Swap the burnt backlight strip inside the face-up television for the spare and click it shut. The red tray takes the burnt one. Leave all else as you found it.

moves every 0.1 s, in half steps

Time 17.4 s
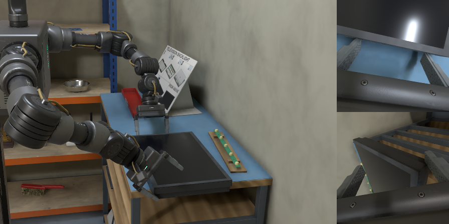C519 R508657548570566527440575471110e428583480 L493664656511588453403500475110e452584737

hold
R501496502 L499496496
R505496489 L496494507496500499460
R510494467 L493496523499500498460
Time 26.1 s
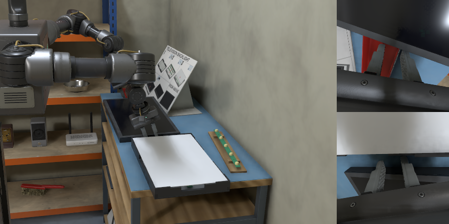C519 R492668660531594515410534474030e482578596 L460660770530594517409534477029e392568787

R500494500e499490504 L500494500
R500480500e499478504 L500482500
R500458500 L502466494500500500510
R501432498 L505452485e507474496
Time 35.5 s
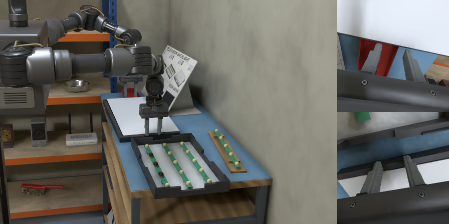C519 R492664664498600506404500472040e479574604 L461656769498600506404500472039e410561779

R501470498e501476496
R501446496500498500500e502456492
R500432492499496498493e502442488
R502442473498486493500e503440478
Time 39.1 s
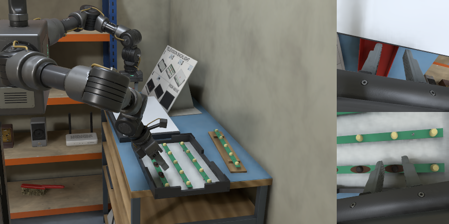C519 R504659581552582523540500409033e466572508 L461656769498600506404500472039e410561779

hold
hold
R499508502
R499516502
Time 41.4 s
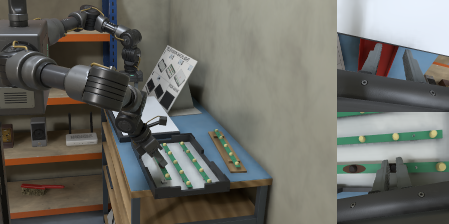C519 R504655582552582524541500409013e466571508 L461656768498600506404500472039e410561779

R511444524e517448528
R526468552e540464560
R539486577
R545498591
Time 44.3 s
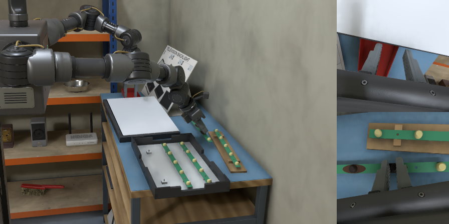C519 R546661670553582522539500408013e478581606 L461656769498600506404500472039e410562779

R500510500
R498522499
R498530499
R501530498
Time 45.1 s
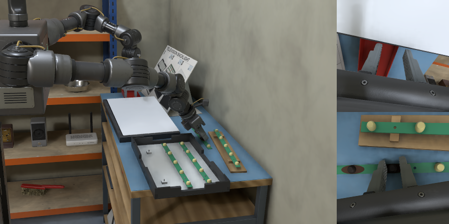C519 R546668669553582522539500408031e476587608 L461656768498600506404500472039e410561779

R498506501
hold
hold
hold
R498494501
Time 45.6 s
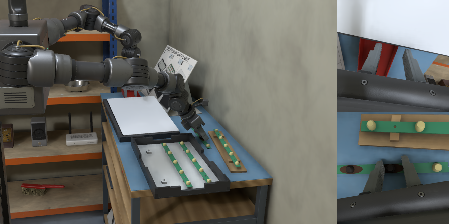C519 R546668669553582522539500408033e477587608 L461656768498600506404500472039e410562779

R498476501
R502446501
R503422497
R507414485
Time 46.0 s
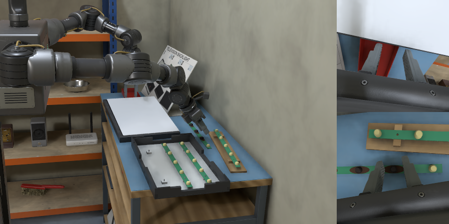C519 R547659669553582522539500408033e478579605 L461656769498600506404500471039e410562779

R514424469500502500500
R529456440500504500500
R540484416500506500500
R547498401499506502500
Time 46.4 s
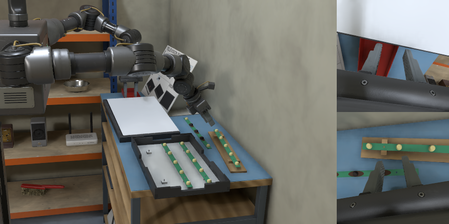C519 R552648658554582521537499407033e482571595 L461656769498600506404500472039e410562779

R549500400502506501500
R547502401502506501500e515494438
R545502401500506500500
R546500403500506500500
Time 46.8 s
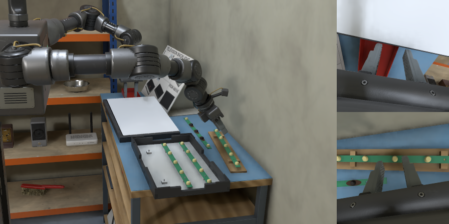C519 R562649637554582519532500405033e486570581 L461656769498600506404500472039e410562779

R543506408500506500500
R531522432500506500500
R519536460
R507538483
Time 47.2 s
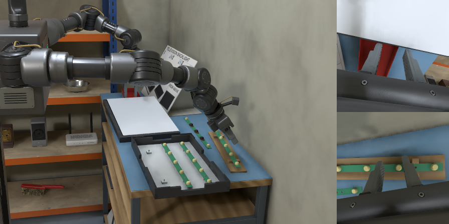C519 R569653623555582517529500404033e486574574 L461656768498600506404500472039e410562779

R504532495
R500518500
hold
hold
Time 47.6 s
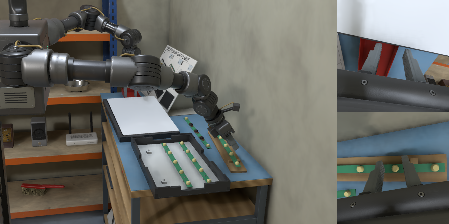C519 R569657622555582517529500404033e486577574 L461656769498600506404500472039e410562779

hold
R500508500
R500518500
R499526502
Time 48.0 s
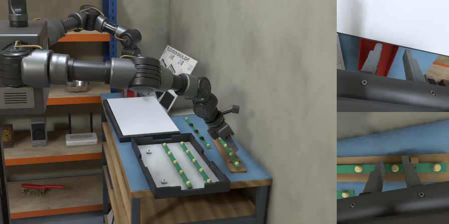C519 R569660622555582517529500404033e486578574 L461656769498600506404500472039e410562779

R500526500
R498522499
R499518498
R500508500
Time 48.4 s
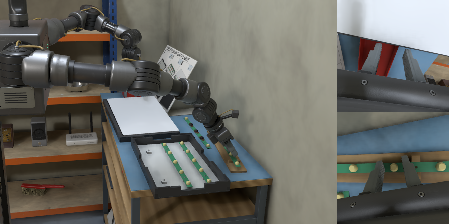C519 R569664622555582517529500404033e486582575 L461656769498600506404500472039e410562779

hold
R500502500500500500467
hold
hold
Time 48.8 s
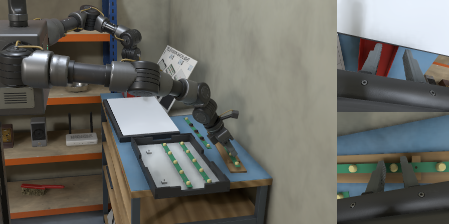C519 R569664622555582517529500404021e486582575 L461656769498600506404500472039e410562779

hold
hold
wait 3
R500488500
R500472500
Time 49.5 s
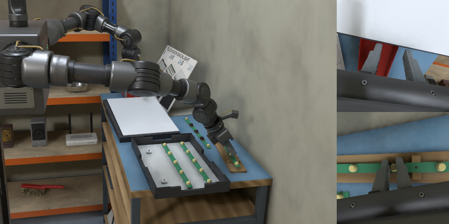C519 R569663622555582517529500404013e486581575 L461656769498600506404500472039e410562779

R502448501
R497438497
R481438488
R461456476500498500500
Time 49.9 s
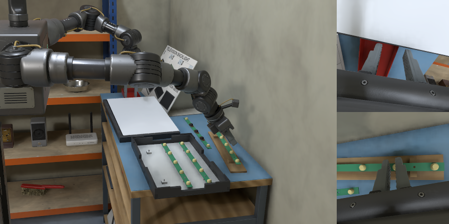C519 R568652621555582517529500404004e486573570 L461656769498600506404500472039e410562779

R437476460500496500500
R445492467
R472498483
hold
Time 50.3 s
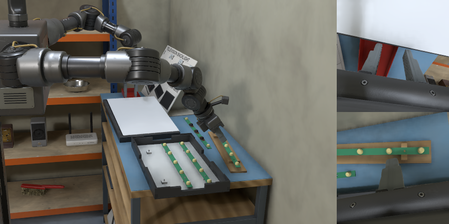C519 R558649615555581518531500405000e486568557 L461656768498600506404500472039e410562779

hold
R507504504500500500533
R513510506
R523518513500502500500
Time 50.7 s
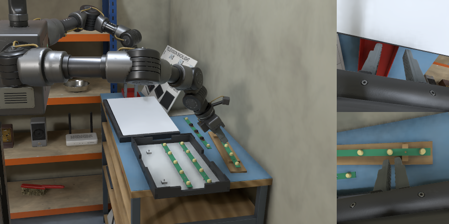C519 R560650616555582518531500405016e486569559 L461656769498600506404500472039e410562779

R533524521
R539528524500504500500
R537528522
R528520517500502500500
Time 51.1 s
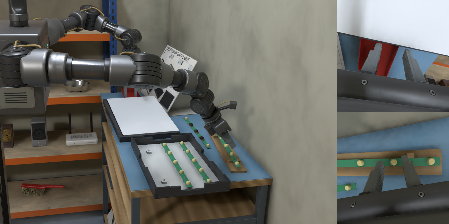C519 R567655621555582516528500404033e487575570 L461656769498600506404500472039e410562779

R518512510
hold
R502502501
hold
hold
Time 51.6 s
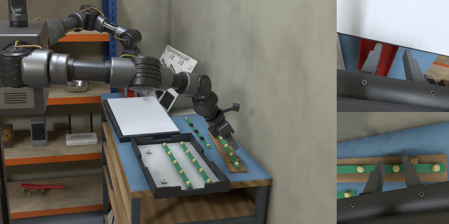C519 R569657622555582516528500404033e486578574 L461656769498600506404500472039e410562779

hold
R500508500
R500516500
R498524499
R499526498
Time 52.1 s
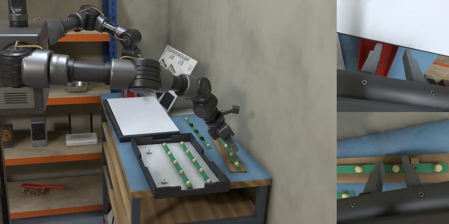C519 R569660622555582516528500404033e486580575 L461656769498600506404500472039e410562779

R499524498
R500518500
hold
R500504500
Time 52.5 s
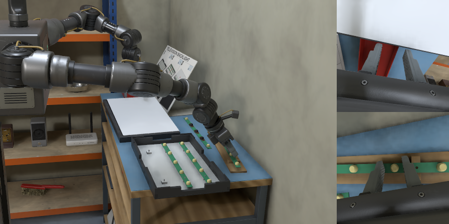C519 R569664622555582516528500404033e486582575 L461656769498600506404500472039e410562779

hold
R499502498499500502467
hold
R500500500
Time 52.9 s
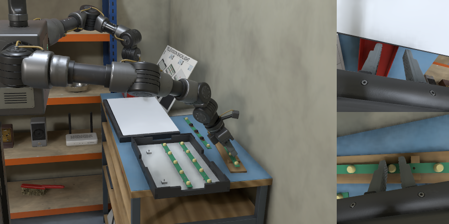C519 R569664622555582516528500404016e486582576 L461656769498600506404500472039e410562779

hold
hold
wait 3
R500488500
R500472500
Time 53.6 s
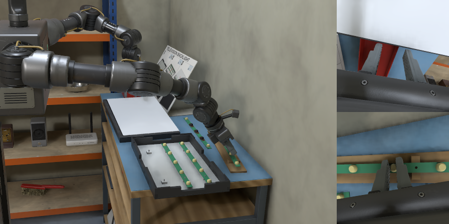C519 R569662622555582516528500404013e486582576 L461656769498600506404500472039e410562779

R501448498
R497436497
R481440488
R461456478500498500500
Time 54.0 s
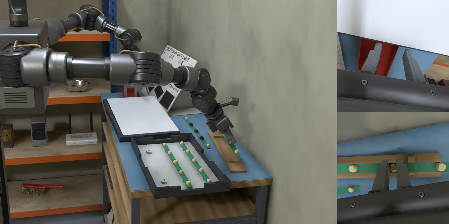C519 R567651620555582516528500404013e486573571 L461656769498600506404500472039e410562779

R438476462500496500500
R418492448500494500500e492468397
R405500442500494500500e484470395
R403500441501494502500
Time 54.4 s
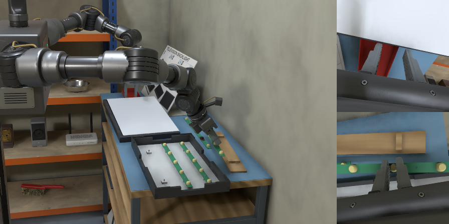C519 R550649610555582518532499405013e485566551 L461656768498600506404500472039e410562779

R404500444501494502500
R404502444499494502500
R402502443499494502500
R401500441499494502500
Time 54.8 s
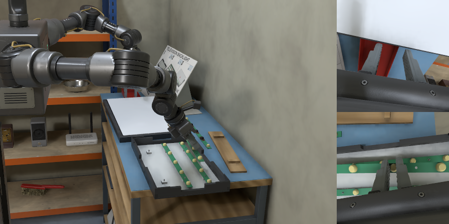C519 R529649598553582520536500407013e479564531 L461656769498600506404500472039e410562779

R405500442499494502500e463494424
R405502442499494502500e460494427
R408502445e458502431
R415506449499496502500e455504434
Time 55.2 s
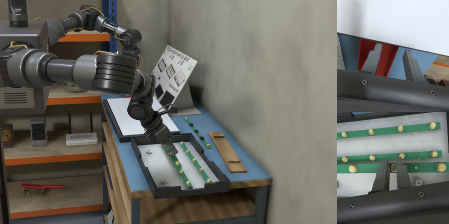C519 R510648586552582522539500408013e471563516 L461656769498600506404500472039e410562779

R440520465500496500500
R465536479
R486548492
R495554496
